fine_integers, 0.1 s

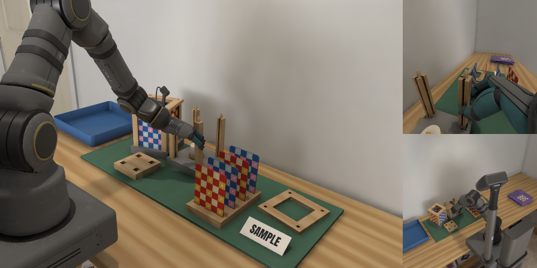R 534 3 120, 67 -8 -74, -10 -99 1, 14, tips 14 25 105, 17 51 106, 3 53 105. Base. Camera -167 -582 559, 71 58 -41, 64 -77 3
53367,337,12010,28802,-1398,11185,1435,1371,2511,10497,1741,5136,10560,293,5276,10525,0,0,0

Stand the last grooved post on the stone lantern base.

53324,407,11299,28807,-1407,11181,15,1357,3209,10296,1697,4663,10361,299,5142,10485,24,21,-2
